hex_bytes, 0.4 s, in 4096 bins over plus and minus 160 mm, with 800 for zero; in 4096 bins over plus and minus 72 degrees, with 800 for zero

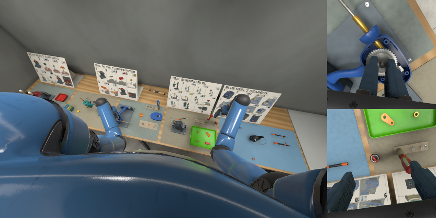R 435 732 332, 0 100 0, -98 0 21, 94. L -411 842 384, 0 100 0, -88 0 -47, 16. Base. Camera 936, 0 88 48, 100 0 0

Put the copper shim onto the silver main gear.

8008008008008008000008B370F6D180080181CAD6800800800
